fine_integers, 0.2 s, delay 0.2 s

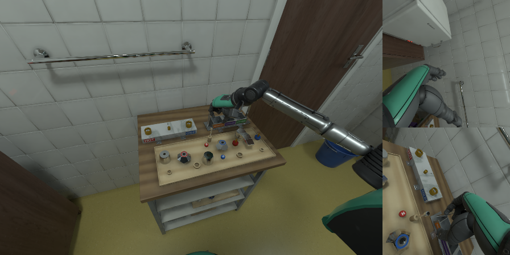R 570 -283 136, 17 -11 -98, 80 60 7, 22, tips 15 20 124, 15 69 125, 7 44 74, -10 40 65, -21 39 59. L 246 471 441, 85 -50 17, -53 -74 41, 96, tips 15 12 123, 21 -106 124, 4 -106 125, -13 -107 122, -28 -104 102. Base. Head -16 38. Camera 125 -24 550, 69 -22 -69, -27 -96 3
56984,-28270,13612,13186,26268,-354,2159,1515,1992,12416,1545,6929,12479,653,4373,7360,-1000,4019,6534,-2112,3928,5880,24569,47063,44050,16571,-917,17544,9600,1505,1197,12309,2112,-10565,12424,397,-10618,12530,-1256,-10690,12154,-2814,-10437,10222,0,0,0,-2775,6666

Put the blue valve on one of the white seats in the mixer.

53949,-37731,14481,16073,25735,-251,2224,1505,2013,12417,1444,7260,12524,649,4293,7424,-1014,4005,6560,-2118,3945,5976,24554,47059,44053,16572,-909,17546,9600,1503,1196,12310,2112,-10563,12425,397,-10616,12531,-1257,-10692,12153,-2815,-10436,10223,-4,-7,1,-2760,6664
